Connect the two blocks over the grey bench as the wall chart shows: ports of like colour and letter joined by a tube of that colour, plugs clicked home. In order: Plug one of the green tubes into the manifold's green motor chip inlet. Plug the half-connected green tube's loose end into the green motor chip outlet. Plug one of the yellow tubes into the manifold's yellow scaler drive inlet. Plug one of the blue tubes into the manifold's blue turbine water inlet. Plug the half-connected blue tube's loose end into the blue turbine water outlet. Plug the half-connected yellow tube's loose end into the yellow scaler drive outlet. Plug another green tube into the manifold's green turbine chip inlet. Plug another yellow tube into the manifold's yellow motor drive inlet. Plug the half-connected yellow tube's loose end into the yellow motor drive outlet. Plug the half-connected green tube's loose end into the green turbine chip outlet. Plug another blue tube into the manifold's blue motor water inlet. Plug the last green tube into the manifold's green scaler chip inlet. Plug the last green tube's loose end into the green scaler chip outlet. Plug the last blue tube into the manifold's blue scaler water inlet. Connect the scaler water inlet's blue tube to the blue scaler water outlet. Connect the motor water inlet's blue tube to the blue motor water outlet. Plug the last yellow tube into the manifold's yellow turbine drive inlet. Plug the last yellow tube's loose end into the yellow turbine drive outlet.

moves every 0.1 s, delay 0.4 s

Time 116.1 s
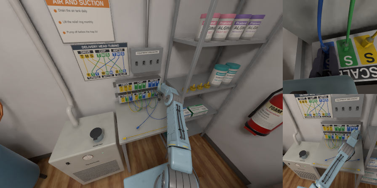C536 R541663470486585550404500472018e551598366

R499478479499497500500e516463487
R496481464497489499500
R490491452496481498500
R486497443495476498500
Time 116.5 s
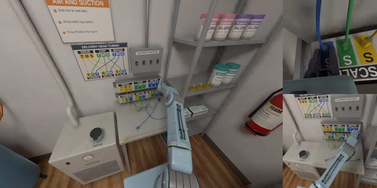C536 R541662469485585551404500472023e552597365

R485499438494473497500
R484500435493471496500
R483500434494471495500
R484500435495471495500
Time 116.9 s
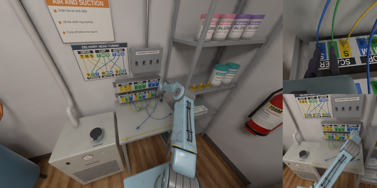C536 R538656453478587544411501454023e560580358

R485500434495470494500
R484500435496470494500
R482501436497469494500e505483483
R480504443498469497500
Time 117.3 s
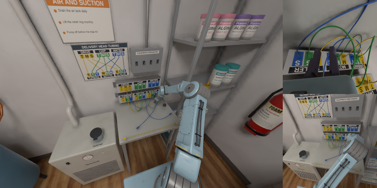C536 R531656425470592525437501422023e569568348

R478507453499469501500
R473510463500468504500
R471513471499468507500
R469514477498469509500
